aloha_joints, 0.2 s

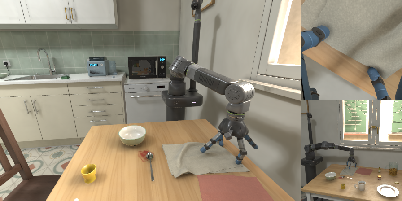R joints 20 74 58 53 123 -76 25, 669 44 15, 0 0 -100, -100 1 0, 94, tips 0 -55 147, 115 0 129, 0 54 147, -114 0 130. Camera 1134 -324 401, -95 9 -30, 10 99 -2
[0.343, 1.287, 1.007, 0.932, 2.147, -1.322, 0.441, 0.63, 0.000, -0.055, 0.147, 0.115, 0.000, 0.129, 0.000, 0.054, 0.147, -0.114, 0.000, 0.130]

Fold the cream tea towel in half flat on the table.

[0.319, 1.308, 1.003, 0.878, 2.145, -1.332, 0.421, 0.85, 0.000, -0.072, 0.146, 0.115, 0.000, 0.129, 0.000, 0.073, 0.146, -0.115, 0.000, 0.129]
